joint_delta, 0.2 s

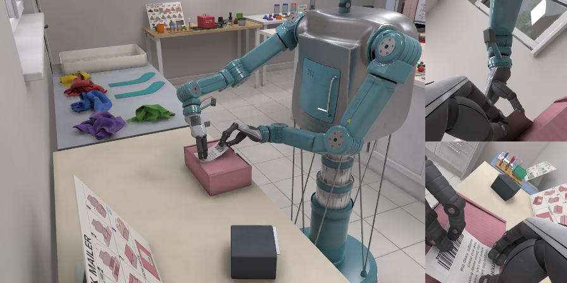R joints 56 19 -49 65 76 -70 -47, 539 -82 93, -7 3 -100, 27 96 1, 26, tips 14 26 125, 21 67 126, 4 67 125. L joints 28 -2 -81 76 -77 -76 100, 459 -86 108, 86 -4 -50, -50 2 -86, 0, tips 16 -40 124, 20 -51 126, 5 -52 125. Torso joints 358. Base. Camera 957 1033 718, -34 -83 -44, -92 39 -3

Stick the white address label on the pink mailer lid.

R475521498550492504524501t500500500i500500500m500501501 L500500500502500500498500t498489496i501503498m499501499 B500500500
